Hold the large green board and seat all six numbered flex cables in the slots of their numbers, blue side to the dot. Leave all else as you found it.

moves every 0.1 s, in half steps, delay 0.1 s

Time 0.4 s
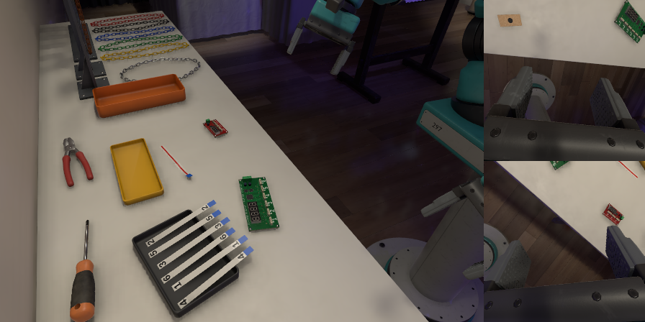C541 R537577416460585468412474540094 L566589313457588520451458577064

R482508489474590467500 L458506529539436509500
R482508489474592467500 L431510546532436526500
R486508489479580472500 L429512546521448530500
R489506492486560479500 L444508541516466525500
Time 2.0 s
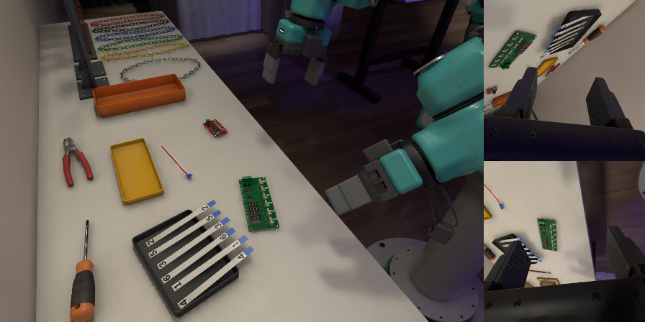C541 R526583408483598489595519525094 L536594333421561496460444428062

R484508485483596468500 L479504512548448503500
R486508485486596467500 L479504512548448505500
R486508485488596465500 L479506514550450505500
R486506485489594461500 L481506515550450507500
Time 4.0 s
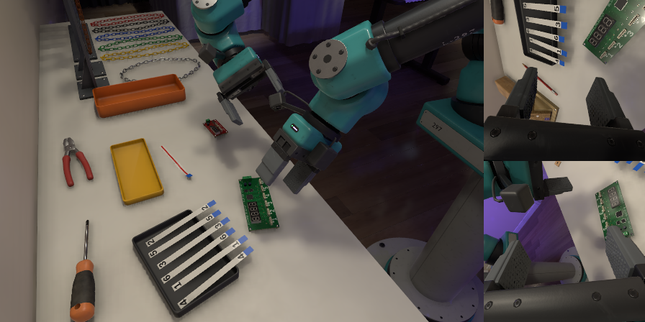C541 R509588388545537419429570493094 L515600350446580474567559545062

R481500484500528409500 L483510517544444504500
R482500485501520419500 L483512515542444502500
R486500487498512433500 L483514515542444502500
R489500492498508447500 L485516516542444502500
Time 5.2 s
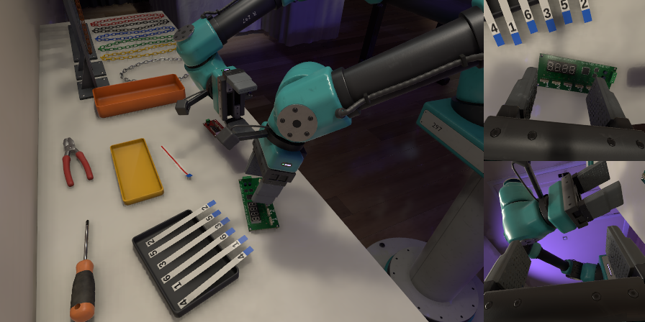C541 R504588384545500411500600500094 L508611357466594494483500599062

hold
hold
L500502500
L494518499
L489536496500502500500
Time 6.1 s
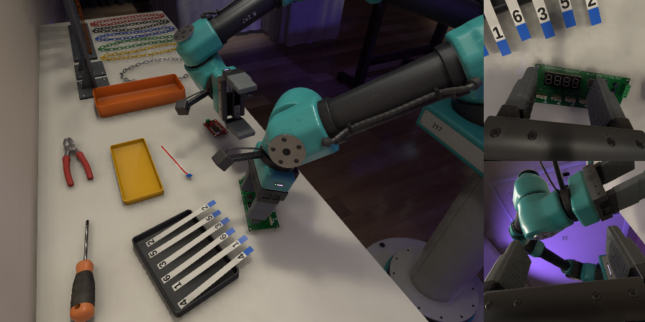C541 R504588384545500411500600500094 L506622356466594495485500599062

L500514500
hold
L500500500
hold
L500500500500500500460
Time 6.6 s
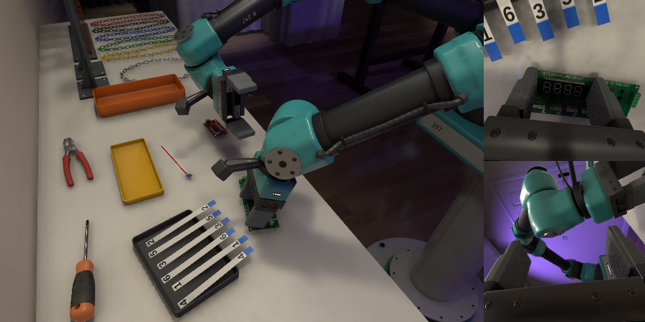C541 R504588384545500411500600500094 L506626356466594495485500599062

L500500500500500500460
L500500500500500500460
L500500500500500500460
L500496500500500500490
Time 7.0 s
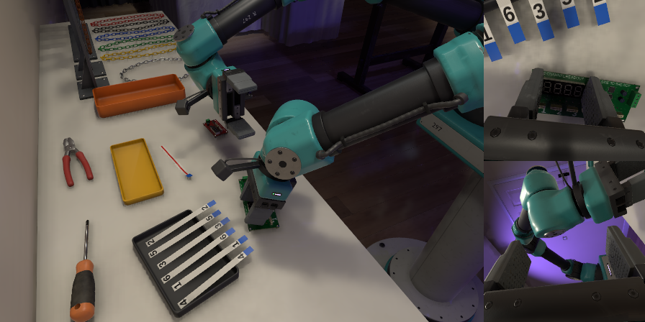C541 R504588384545500411500600500094 L506626356466594495485500599049

L510476502500496500490
L526460505502492500490
L559472513500480500500
L590500519500468500500
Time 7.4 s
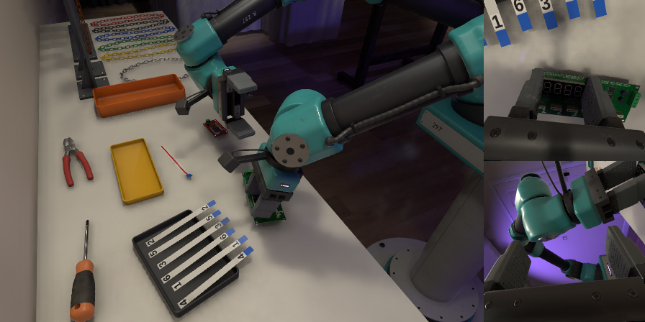C541 R504588384545500411500600500094 L512621357466594492477500597049

L596510522500466500500
L581514515500470498500
L549522511500482498500
L524528504500492498500
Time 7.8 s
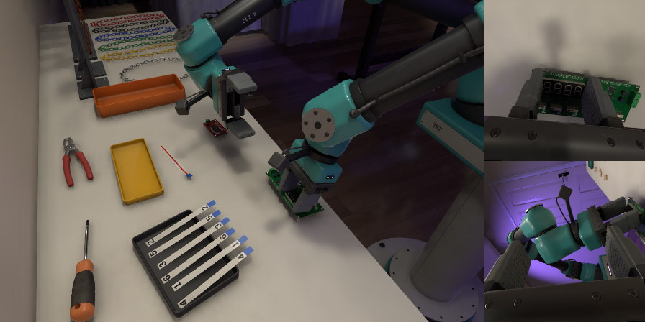C541 R504587384545500411500600500094 L529624360469594486458499591049

L506520501
hold
hold
L500502500
L500502500500500500513
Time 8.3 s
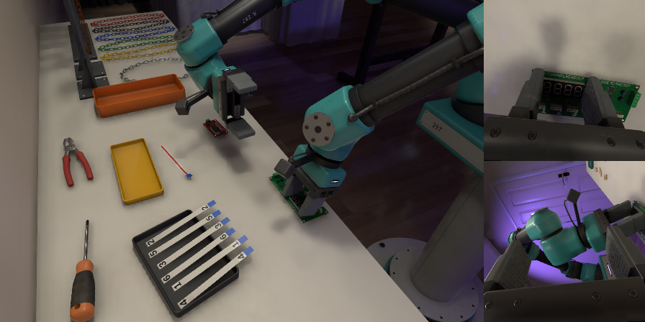C541 R504587384545500411500600500094 L530626361469594486457500590049

hold
hold
hold
L500498500
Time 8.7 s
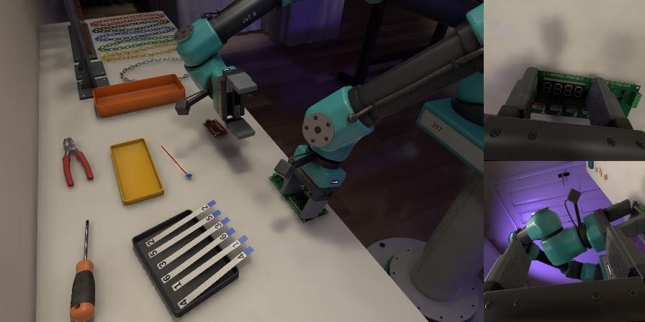C541 R504587384545500411500600500094 L530627361469594486457500590062

L500488500
L500472500
L500444500
L494420497498500502500
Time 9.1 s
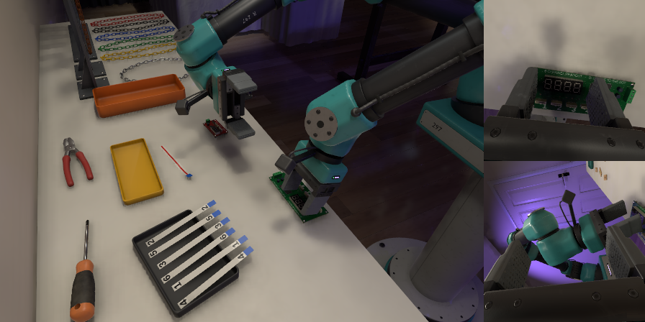C541 R504588384545500411500600500094 L530622361470594486457500590062

L470414486498498502500
L442424473498494502500
L416456460498492500500
L402484456500490500500
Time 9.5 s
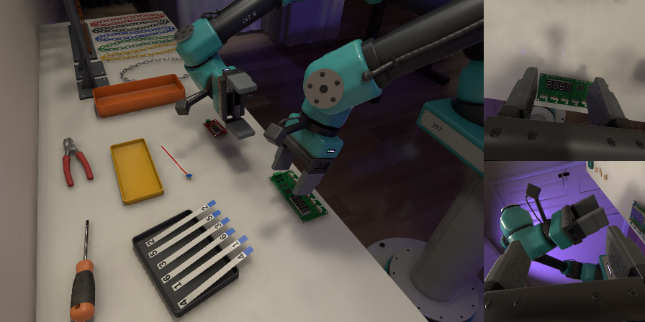C541 R504587384545500411500600500094 L518605355469594483454501589062

L403502454502490500500
L414506460502492502500
L432518469502494500500
L453530477
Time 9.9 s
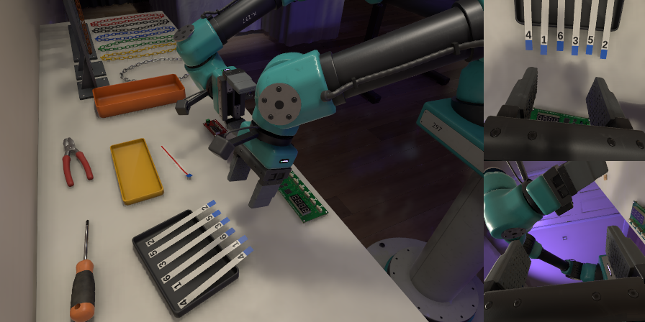C541 R504587384545500411500600500094 L501605348470594482449500586062

L476532487500498500500
L491528496
L498516500
hold
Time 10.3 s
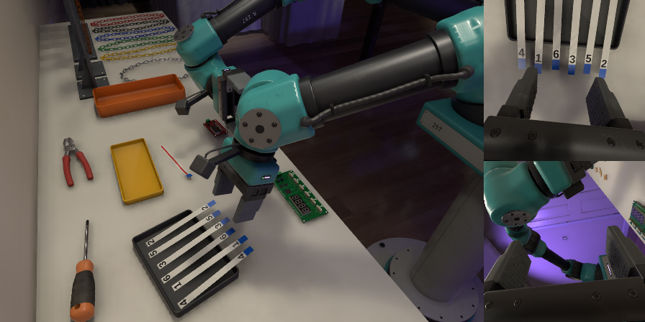C541 R504588384545500411500600500094 L497611345471594482448500585062

hold
hold
R500500500500500500460 L518506491500496500460
R500500500500500500460 L536512482500492500460
R500500500500500500460 L543518477500490500460
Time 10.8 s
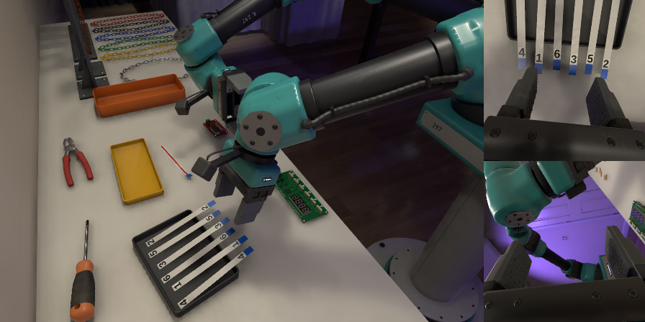C541 R504588384545500411500600500088 L498612345471594482447500585060

R500500500500500500460 L540524479500490500464
R500500500500500500460 L525524486
R500500500500500500460 L509522496
R500500500500500500468 L502514498
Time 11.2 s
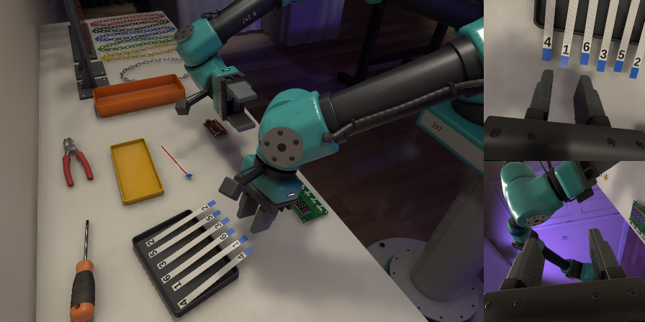C541 R504588384545500411500600500048 L506617340472594480442500581020

hold
L500500500
hold
L500504500
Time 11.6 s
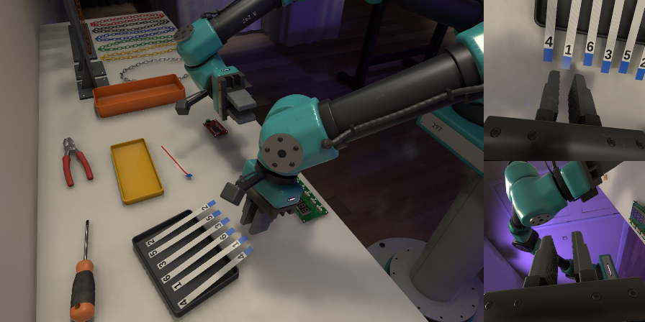C541 R504587384545500411500600500020 L506618340472594480442500581015

L498520500
L496538497
L496538497
L496524497
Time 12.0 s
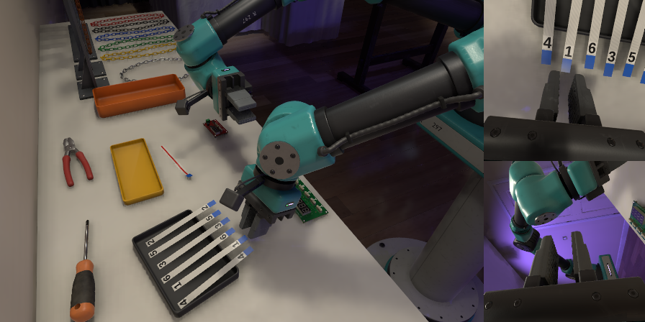C541 R504588384545500411500600500020 L506623340472594480442500581015

L498512498
hold
hold
hold
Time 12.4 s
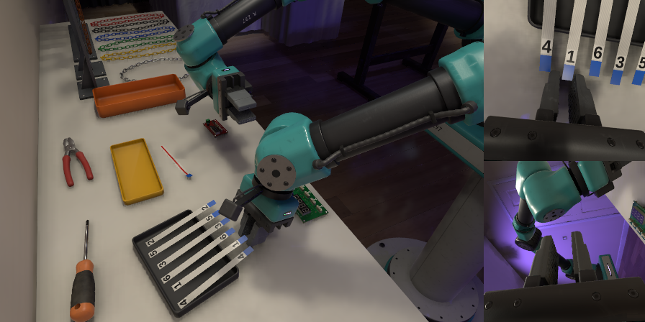C541 R504587384545500411500600500020 L505626340472594480442500581015

L500498500500500500497
L500500500500500500496
hold
L500500502500500500497
hold
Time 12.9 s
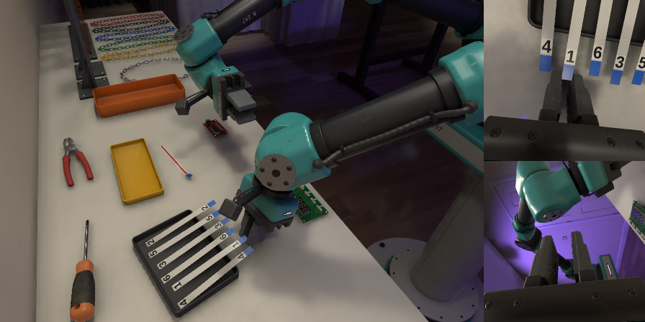C541 R504588384545500411500600500020 L505626340472594480442500581011

L500500500
L500492498
L500476500
L500452500495502505500
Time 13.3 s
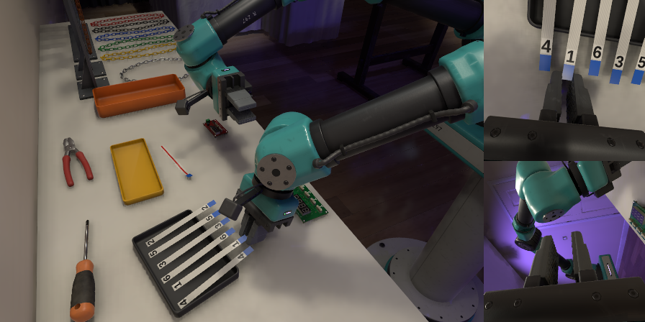C541 R504588384545500411500600500020 L505625340472594480442500581011

L500428500489502514500
R503504484 L508416503489514518500
R506510458 L523420510491536515500
R511518427 L534438512497548508500
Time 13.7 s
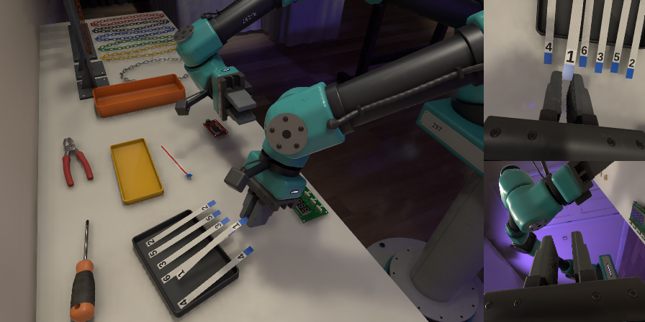C541 R504588383545500411500600500020 L506611340463590476446500584011

R514524403 L538458515500550502500
R515526397 L534472512500546500500
R512520411 L526480511500538500500
R508516432500502500500 L521486510500530500500
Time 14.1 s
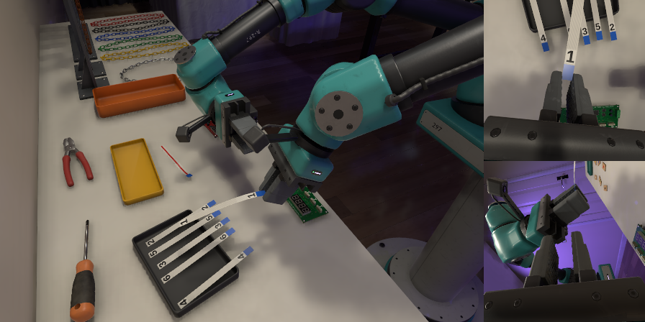C541 R507593362545500411500600500020 L514600343453588491481500598011

R507512452 L515490507502522498500
R503506474 L509494504502512498500
R502504488 L504498501500504500500
hold
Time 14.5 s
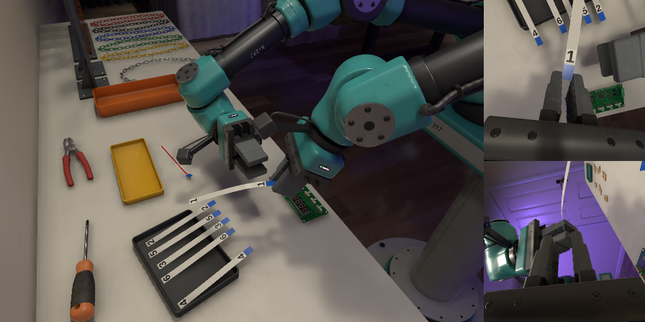C541 R508595353545500411500600500020 L517598344453588498495500600011

hold
hold
R500496488498500502500
R501492474495498505500
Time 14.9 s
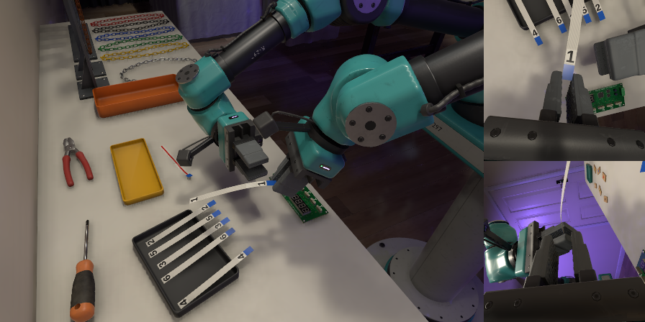C541 R508595352545500411500600500020 L517598344453588497495500600011

R503494464
R503498462
R502500468
R500500476
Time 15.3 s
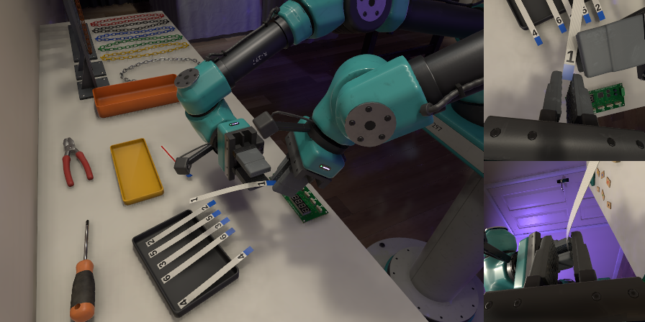C541 R508594344546499411498600498020 L517598344453588497495500600011

hold
hold
R500500500
hold
R500500500500500500480
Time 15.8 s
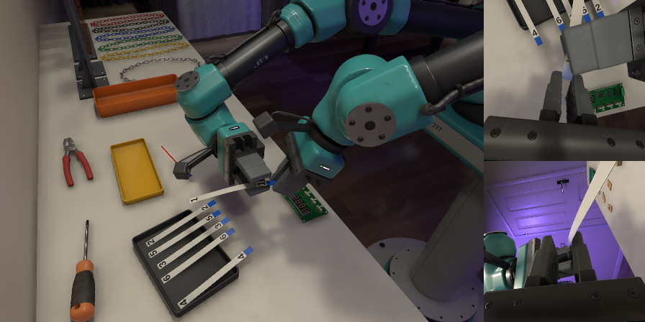C541 R508594342546499411498600498020 L517598344453588497495500600011

hold
hold
hold
hold
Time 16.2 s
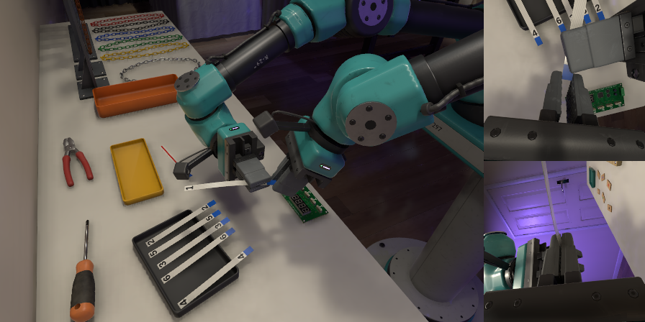C541 R508594343546499411498600498000 L517598344452588497495500600011

hold
hold
L500502500500500500540
L504502501500500500540
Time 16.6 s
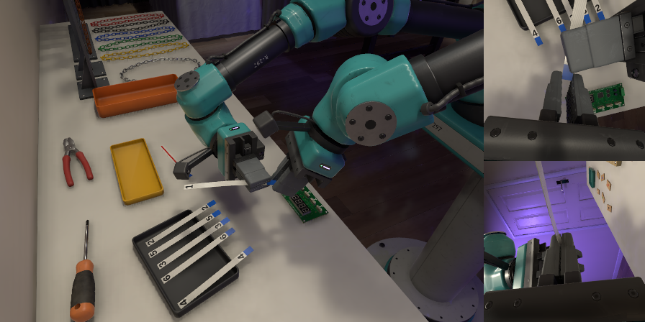C541 R508594343546499411497600498000 L517598344452588497495500600011

L510502500500500500540
R502502500 L514502499500502502540
R507506505496498509500 L518506493490510508540
R512508510494496519500 L519510487480520519540
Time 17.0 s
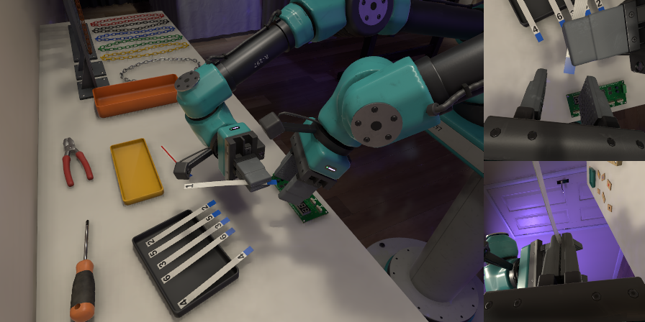C541 R509594343546499411497600497000 L519599344451587497497501600046

R519514516493494529500 L524516482483526525540
R532522524490492545500 L532526479500534533534
R539528532487488559500 L540532481518542536500
R541528532485488560500 L541530485526542537500
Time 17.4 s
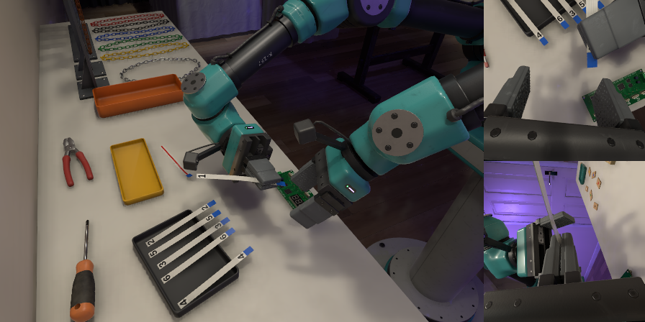C541 R514598347549506413470595490000 L525603340434575505517508598082

R539528532485488558500 L539528487526538535500
R536526527488488553500 L531526498518538524500
R533522522489490547500 L523526510508542514500
R531522520490490545500 L518526515502546509500
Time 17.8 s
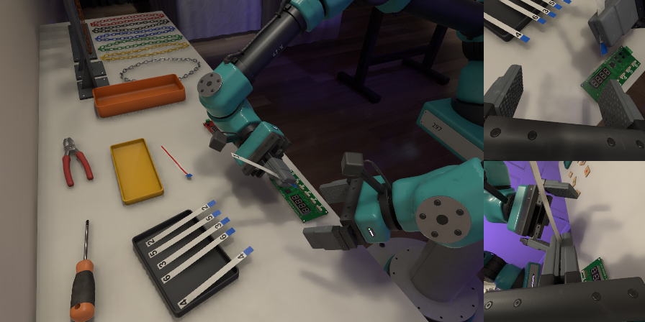C541 R522604353551519416436573477000 L533609339426556537545500589094

R535524521489490549500 L516528521500550502500
R539526521488490555500 L515528529496556497500
R541526520488488557500 L512526533493556495500
R542526514486488556500 L509526530491554492500
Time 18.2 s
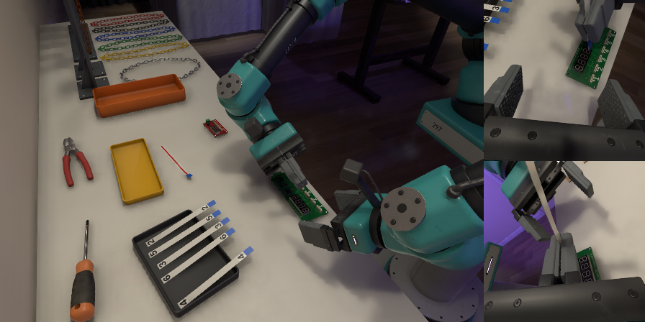C541 R530609358547530417415541467000 L537615344445555563576501565094

R537522511487490548500 L506526532491540492500
R531520510490490541500 L504528535493522495500
R523514508494492531500 L502526535496510497500
R515510505496496522500 L501520527
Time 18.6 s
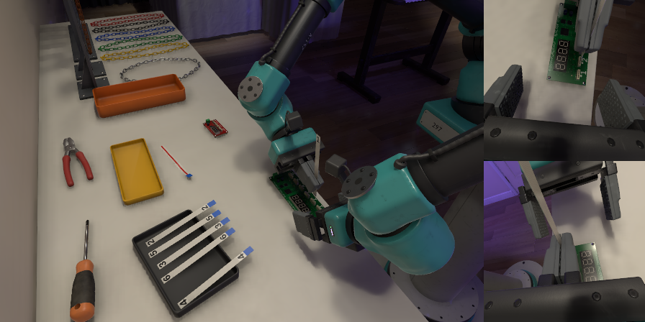C541 R538614360541539418410505457000 L538621352466561571590500543094

R508504501498498512500 L501512516
hold
hold
R504510489 L494512509500502500460
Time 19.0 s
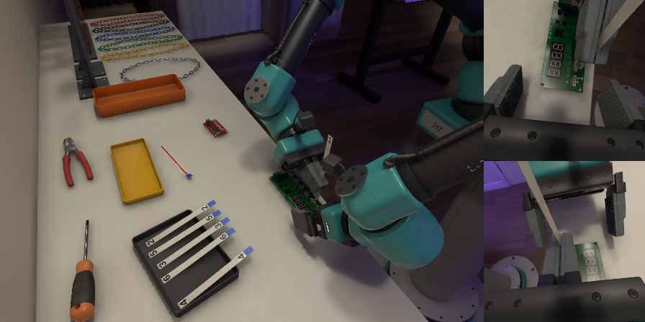C541 R539615360540541418410500456000 L538623354466561571590500543094

R508518479 L490522519500502500460
R508520481 L491518517500500500460
R504514491 L497504506500500500460
L500500498500500500468
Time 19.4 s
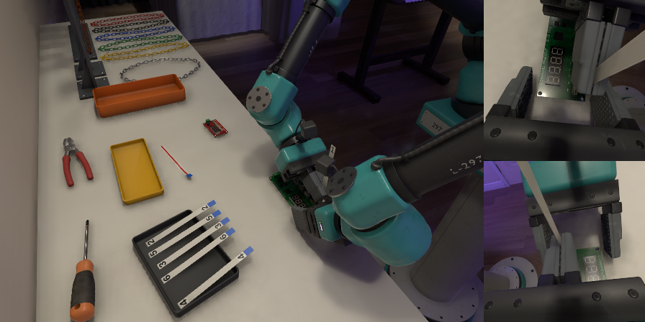C541 R541618357540541418410500456000 L537626357466561572590500543068

L500500498
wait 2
R500502500
R500504500
R500506500
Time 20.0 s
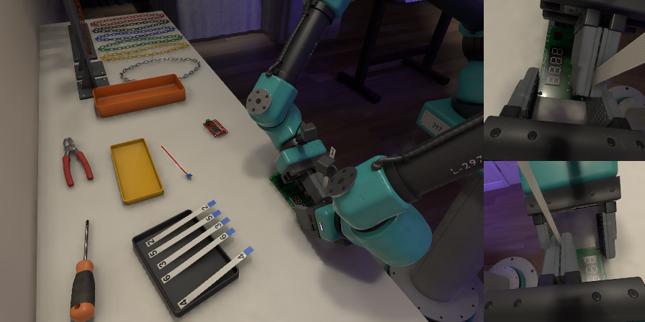C541 R541619357540541418410500456000 L537626357466561572590500543059

R500508500
hold
R500504500
hold
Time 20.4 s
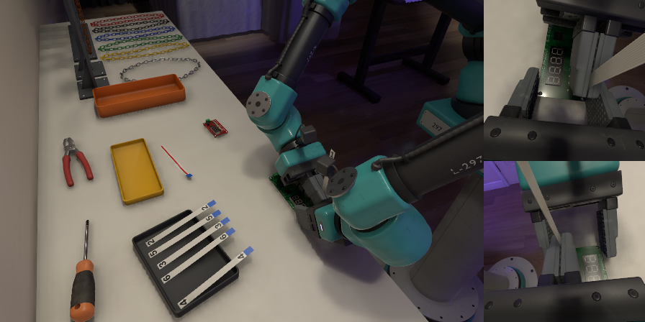C541 R541620357540540418410500456000 L537626357466561572590500543059

hold
R500504500
R500506500
R500508500
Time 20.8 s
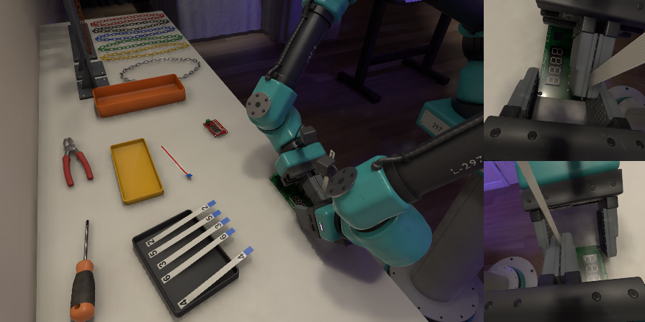C541 R541621357540540418410500456000 L537626357466561572590500543059

R500510500
R500508500
R500502500
hold
hold
